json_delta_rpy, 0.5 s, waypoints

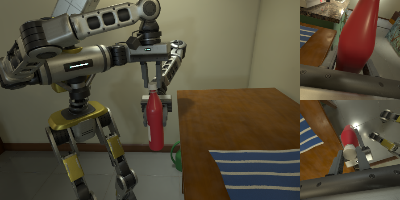R 460 99 252, 1 0 -100, -82 -57 -1, 29. L 468 91 123, 68 -69 -26, -71 -70 0, 52. Camera 892 -247 433, -73 56 -39, 63 77 -7

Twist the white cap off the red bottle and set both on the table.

{"right": {"position": {"x": -0.4, "y": -0.5, "z": 4.4}, "rotation": {"roll": 0.1, "pitch": 0.7, "yaw": 60.6}, "grip": 0.21}, "left": {"position": {"x": 0.3, "y": 0.0, "z": 0.5}, "rotation": {"roll": 0.0, "pitch": -0.1, "yaw": 0.0}, "grip": 0.42}}
